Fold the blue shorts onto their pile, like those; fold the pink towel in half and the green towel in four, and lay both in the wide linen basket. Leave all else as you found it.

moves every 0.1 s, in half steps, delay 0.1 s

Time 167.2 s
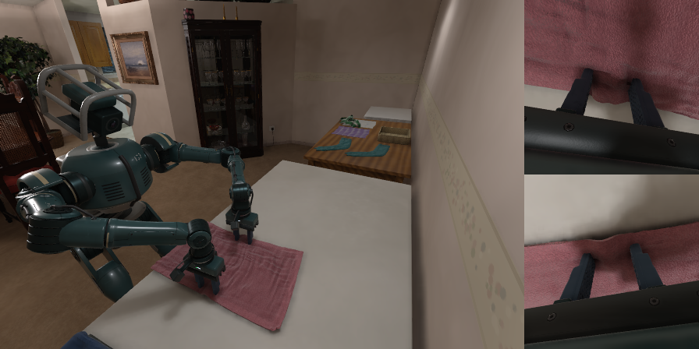C526 R454661375500600500408500540042e386583355 L477659426500600500409501540043e460603500

hold
R500506500500500500494 L499508502500500500493
hold
hold
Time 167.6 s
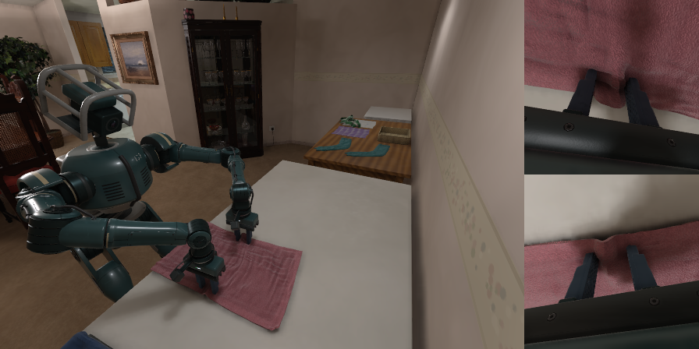C526 R454661375500600500408500540036e385583355 L477659426501600499409501541036e460603500

hold
R500504500500500500494 L499508502502500501494
hold
hold
hold
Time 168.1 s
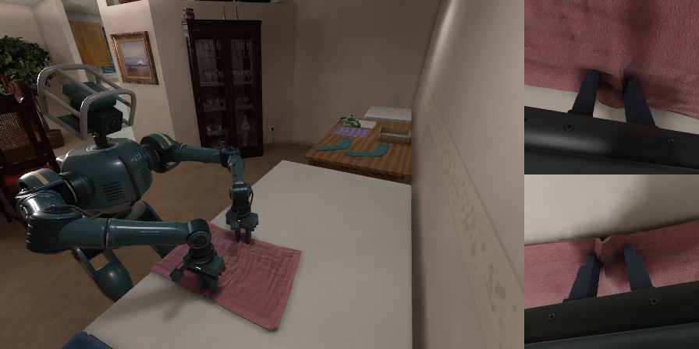C526 R454661376500600500408500540030e385583355 L477659426501600500409501541030e460603500

R501504498500500500493 L500508500501498502494
hold
L499508502500500500500
hold
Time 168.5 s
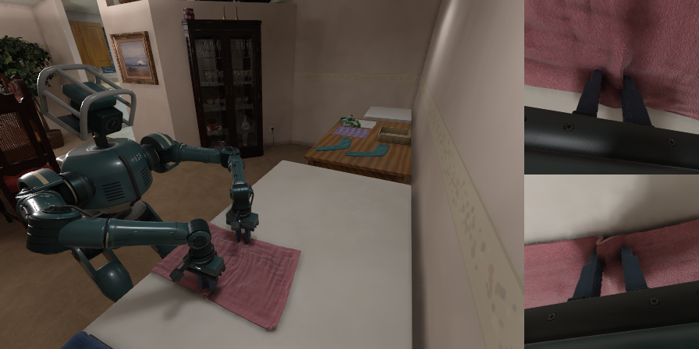C526 R454661375500600500408501540023e385583355 L477659426500600500409501540024e460603500

hold
hold
R500506500500500500494 L500508500501500502494
hold
hold
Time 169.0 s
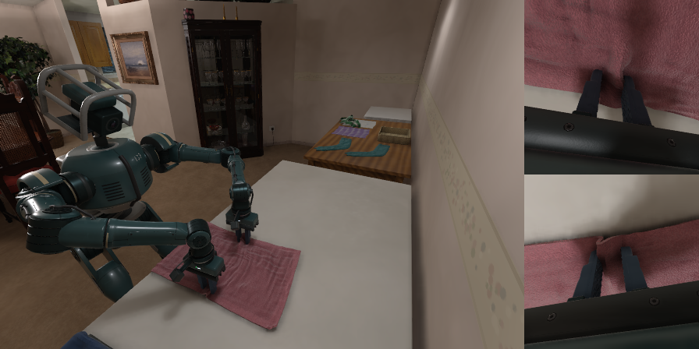C526 R454661376501600500408501540021e385583355 L477659426500600500409501541024e460603500

hold
R501504498499500502493 L499508502500500500493
hold
hold
